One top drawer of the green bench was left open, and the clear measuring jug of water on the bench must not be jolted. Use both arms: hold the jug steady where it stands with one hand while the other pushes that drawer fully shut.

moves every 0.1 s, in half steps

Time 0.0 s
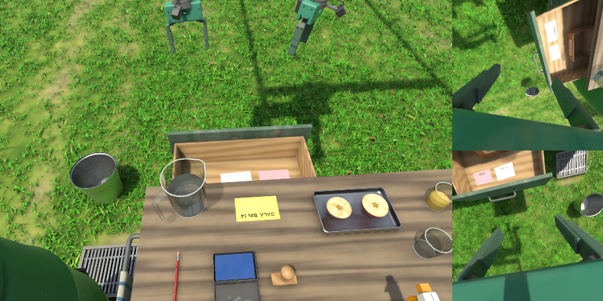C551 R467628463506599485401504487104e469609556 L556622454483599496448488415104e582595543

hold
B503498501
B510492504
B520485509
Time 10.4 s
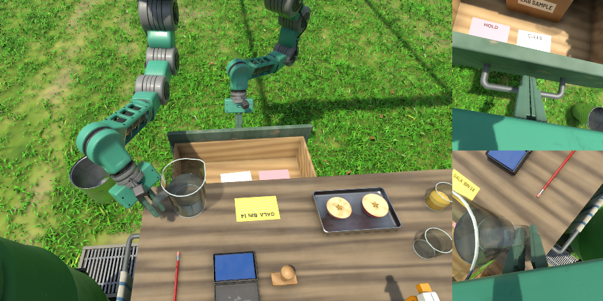C551 R454670328542586470440501420011e434649435 L510710436501584446400500499000e568681541

R498500500499498502497
R500500500499498502497
R500500500499498502497
R498500500499498502497
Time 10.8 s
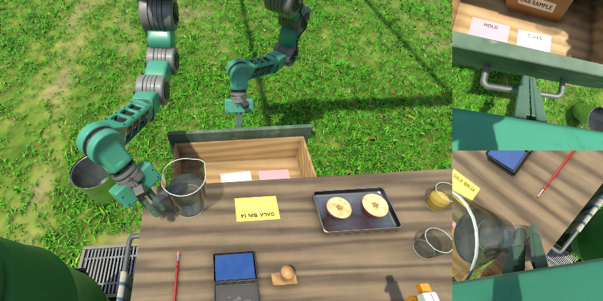C551 R454670328542586470441501420011e434649435 L510710436501584446400500499000e568681541

R498502500499498502497
R498502500499498502497
hold
R498500500499498502497 L500500498
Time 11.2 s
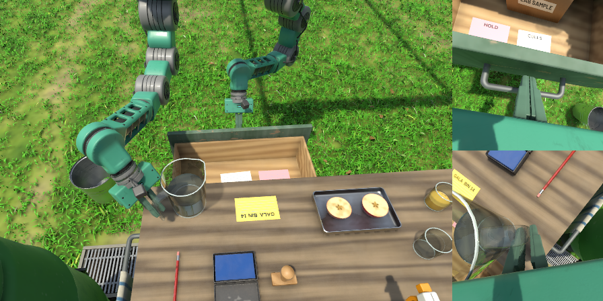C551 R454670328542586470441502420011e434649435 L510710436501584446400500499000e567681541

R498500500499498502497 L502500483498500500500
R498500500499498502497e501516496 L501500463496500499500e493500496
R498500500499498502497 L504500439492500500500
R498500500499498502497 L504498421490500500500
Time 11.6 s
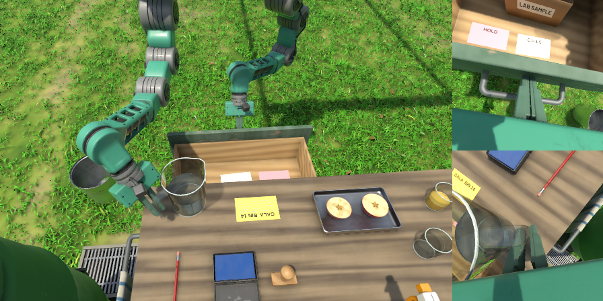C551 R454670329542586470441502420011e434651434 L510710431500583444400500499000e565680539

L505498392487500499500
R502500489 L507498377485500499500
L507498377485500499500
R500500492496500501497 L506498379486500501500
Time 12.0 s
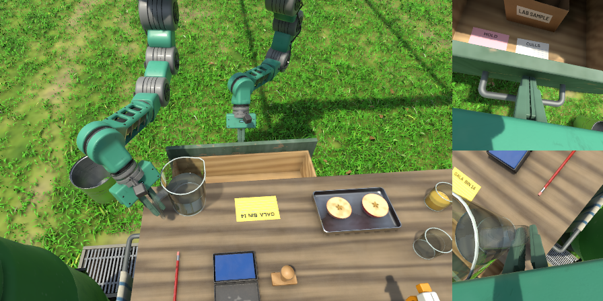C551 R454670329542586471441502419011e434651434 L511710414501579438400500499000e557683531

L506498381486498501500
L506498381486498501500
L506498381485500499500
L506498381485500499500
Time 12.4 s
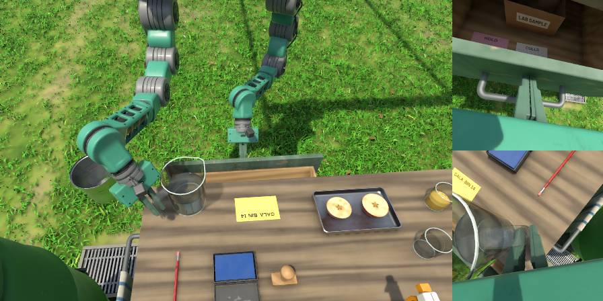C551 R454670329542586471441502420011e434651434 L512709392501573432400500499000e551684520

L506498381485500499500
L507498383486500501500
L506498389488500501500
L504498398
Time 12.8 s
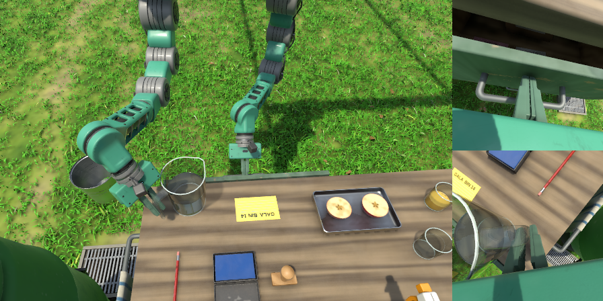C551 R454670329542586471441502420011e434651434 L513709376501568427400500499000e547683508

R500500490 L504498413496500499500
R499500488 L503498425
R499500488 L503498436
L502498440
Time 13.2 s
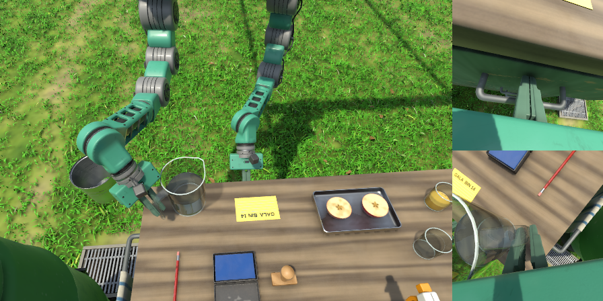C551 R455670329543586471441502419011e434651434 L514709363501568426400501499000e544681498

L503498444
L501498446
R499500488 L500498451
R499500486 L502498456
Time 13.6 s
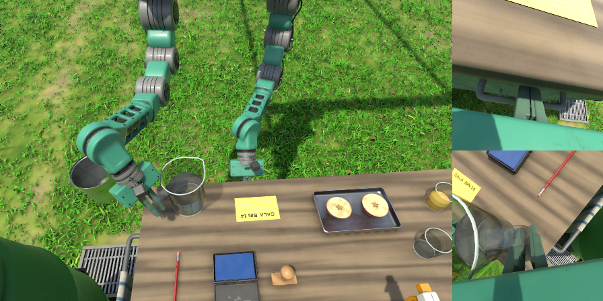C551 R455670328543586471441502419011e434651434 L515709357501568426400501499000e543679492

L500498467
hold
hold
R498500492 L500496484
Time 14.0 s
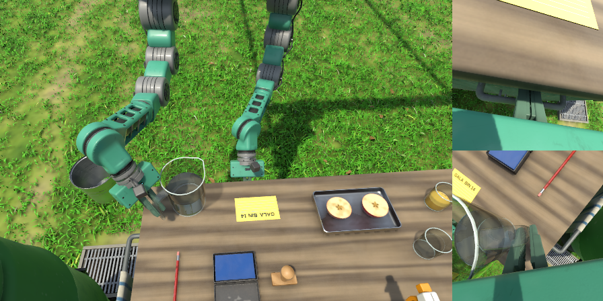C551 R455670328543586471441502419010e434650434 L515709357501568426400501499000e543678491

R497500495497500503520 L499492496500500502500
L498488517504500501500
R497500497 L495482540508500500540
L494484569512500499540
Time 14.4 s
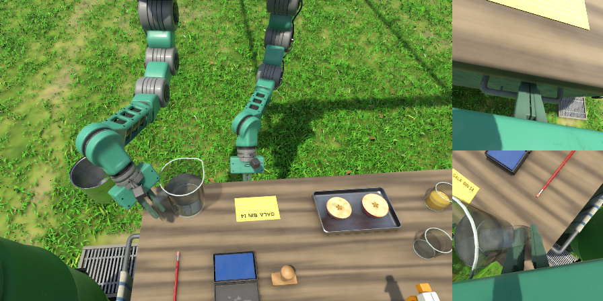C551 R454670327542586470441501419016e434651434 L514707361501570429400500499000e543679494

R500500502 L493482584513500501540
L494480588513500501540
R500498502 L494480586513500501540
R493486504 L493478584515500501540
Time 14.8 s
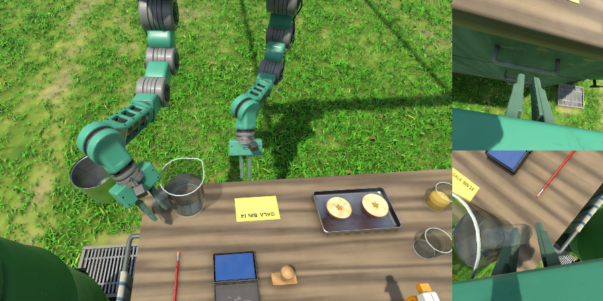C551 R454670328542586470441500419031e434651435 L513703378501576435400500499019e545680503

R484468510 L494478586515500501540
R471444517 L494478588514500499540
R461424526 L494478588514500499540
R449412535498496500500 L493480584515500501540
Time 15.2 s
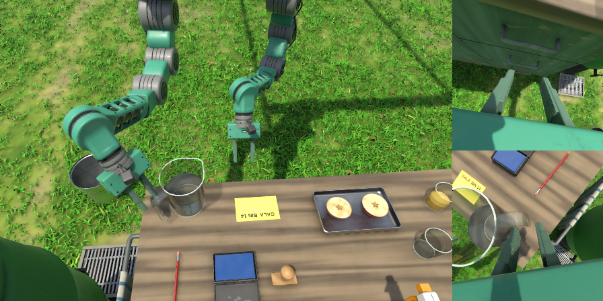C551 R449659332542586470441500419031e432649435 L512699394501581441400500499054e548680511

R438408542497492503540 L495482573513500501540
R424420551497494503540 L495486557510500500540
R413436558498496500540 L496490542508500500536
R404456564502500500540 L497496523
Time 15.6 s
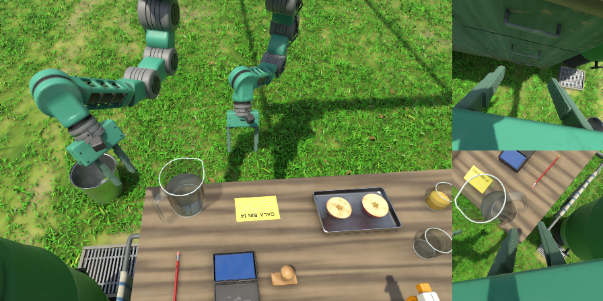C551 R433644342542585469444497417042e426643437 L512696405500585447400500499090e550680516

R403466567502500500540 L498498511
R414474560502500500540 L500500502
R431482547500498500540
R459490526500500500540
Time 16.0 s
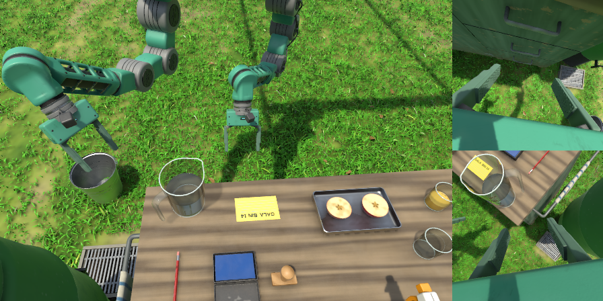C551 R419639352542585469444498417073e420640444 L511696405500585447400500499104e550680517

hold
hold
hold
hold
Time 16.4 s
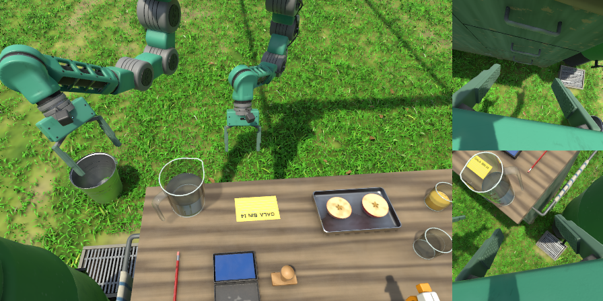C551 R417639353542585469443498418104e419639445 L512696405500585447400500499104e550680517

hold
hold
hold
hold
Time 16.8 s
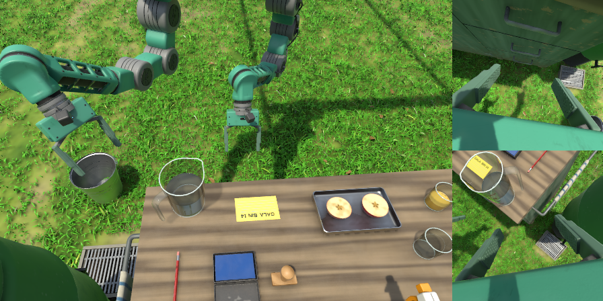C551 R417639353542585469443498418104e419639445 L512696405500585447400500499104e550680517

hold
hold
hold
hold
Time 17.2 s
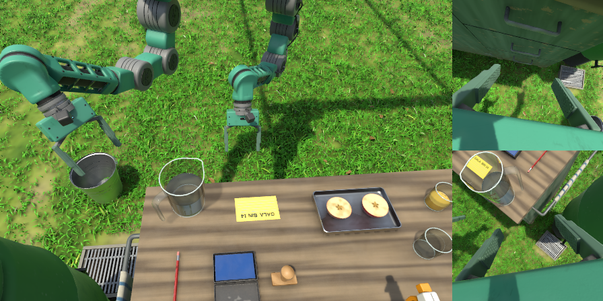C551 R417639353542585469443498418104e419639445 L512696405500585447400500499104e550680517

hold
hold
hold
hold
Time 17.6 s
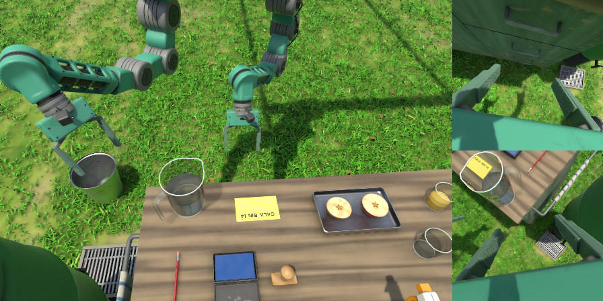C551 R417639353542585469443498418104e419639445 L512696405500585447400500499104e550680517

hold
hold
hold
hold
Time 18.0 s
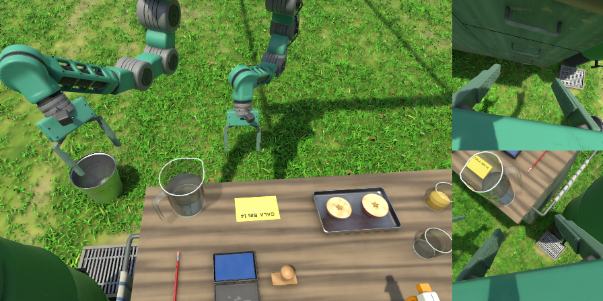C551 R417639353542585469443498418104e419639445 L512696405500585447400500499104e550680517

done
